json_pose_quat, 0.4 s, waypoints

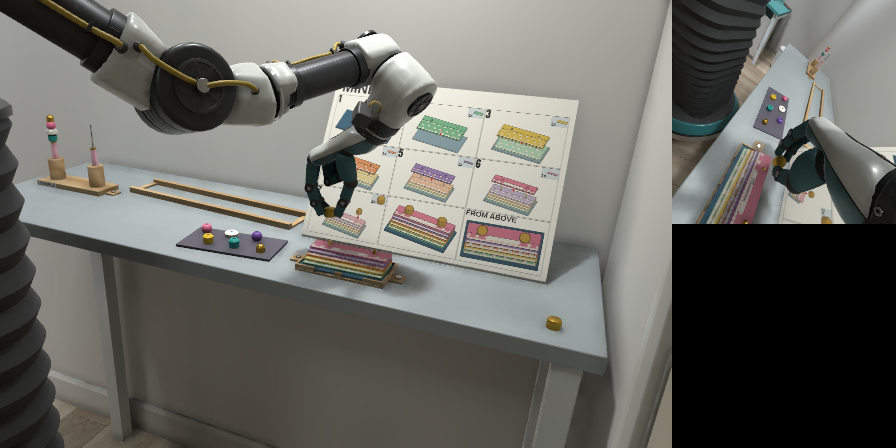R 514 -318 91, 0 -1 -100, -18 98 -1, 12, tips 15 32 124, 23 60 125, 6 58 125, -10 43 56, -22 42 51. Base. Camera -158 -829 390, 75 56 -36, 61 -79 4
{"arm": {"position": [0.514, -0.318, 0.091], "rotation": [0.001, 0.090, -0.996, 0.003], "gripper": 0.012, "thumb": [0.015, 0.032, 0.124], "index": [0.023, 0.060, 0.125], "middle": [0.006, 0.058, 0.125], "ring": [-0.010, 0.043, 0.056], "little": [-0.022, 0.042, 0.051]}, "base": [0.000, 0.000, 0.000]}

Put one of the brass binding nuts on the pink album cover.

{"arm": {"position": [0.514, -0.323, 0.090], "rotation": [0.001, 0.089, -0.996, 0.002], "gripper": 0.000, "thumb": [0.016, 0.042, 0.121], "index": [0.022, 0.055, 0.124], "middle": [0.006, 0.054, 0.124], "little": [-0.021, 0.042, 0.051]}}
